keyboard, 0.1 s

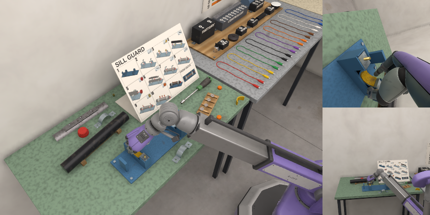R -126 874 550, -36 88 33, -69 -1 -72, 12, tips 14 24 122, 15 70 123, 7 33 73, -8 29 66, -17 31 58. Base. Camera 929, -2 75 66, 100 2 0

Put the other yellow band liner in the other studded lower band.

> r6 z4 middle 0 1 3 little 0 0 2
